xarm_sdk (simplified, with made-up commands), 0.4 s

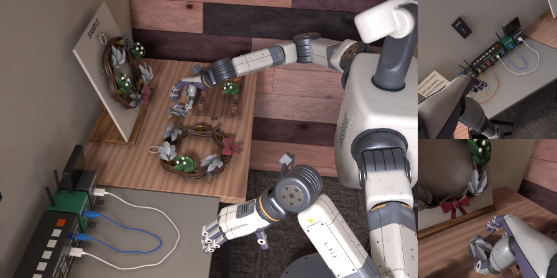R 632 -361 44, 40 34 -85, 64 -76 0, 68, tips 15 5 124, 23 88 125, 6 89 125, -10 40 66, -22 39 60. L 381 402 284, 0 0 -100, -100 0 0, 96, tips 15 12 123, 21 -106 124, 4 -106 125, -13 -107 122, -28 -104 102. Base. Camera 371 1054 1141, 8 -75 -66, -99 -12 1
right.set_servo_cartesian([632.3, -361.3, 44.2, -179.8, -31.7, 40.0])
right.set_gripper_position(603)
right.move_thumb(15.4, 5.1, 124.3)
right.move_index(23.5, 87.8, 125.0)
right.move_middle(5.9, 88.6, 125.2)
right.move_ring(-9.8, 40.5, 66.1)
right.move_little(-21.5, 39.2, 59.7)
left.set_servo_cartesian([380.8, 402.2, 283.6, -180.0, 0.0, -90.0])
left.set_gripper_position(850)
left.move_thumb(15.0, 12.0, 123.1)
left.move_index(21.1, -105.6, 124.2)
left.move_middle(4.0, -106.2, 125.3)
left.move_ring(-12.6, -106.9, 121.5)
left.move_little(-28.2, -104.4, 102.2)
base.move(0.0, 0.0, 0.0)

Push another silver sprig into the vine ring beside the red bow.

right.set_servo_cartesian([641.9, -352.5, 22.9, -179.9, -31.7, 40.0])
right.set_gripper_position(471)
right.move_thumb(15.4, 12.9, 124.3)
right.move_index(23.5, 78.9, 125.0)
right.move_middle(5.9, 80.4, 125.2)
right.move_ring(-9.8, 40.5, 66.3)
right.move_little(-21.4, 39.2, 59.0)
left.set_servo_cartesian([380.9, 402.3, 283.5, -180.0, 0.0, -90.0])
